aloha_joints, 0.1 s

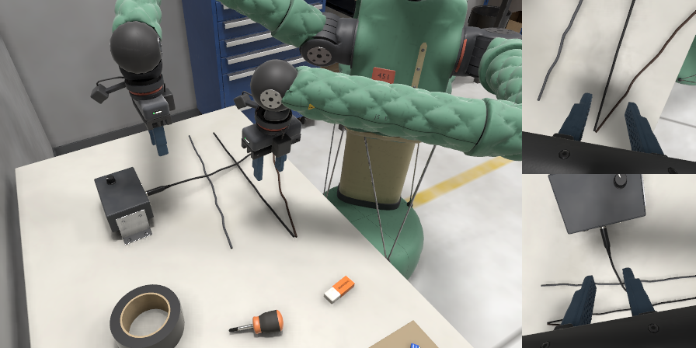R joints -25 126 26 103 120 -79 71, 712 -488 165, 0 0 -100, -71 -71 0, 35. L joints 98 5 -83 90 103 -93 -45, 673 -260 114, -9 -9 -99, -75 66 0, 43. Torso joints 483. Camera 1286 -86 640, -73 -23 -65, -28 96 -2
[1.713, 0.090, -1.445, 1.566, 1.796, -1.620, -0.791, 0.39, -0.444, 2.200, 0.447, 1.798, 2.099, -1.374, 1.239, 0.32, 0.483]

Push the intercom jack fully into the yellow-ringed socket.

[1.712, 0.110, -1.377, 1.534, 1.860, -1.641, -0.819, 0.51, -0.444, 2.200, 0.447, 1.797, 2.099, -1.375, 1.238, 0.32, 0.483]
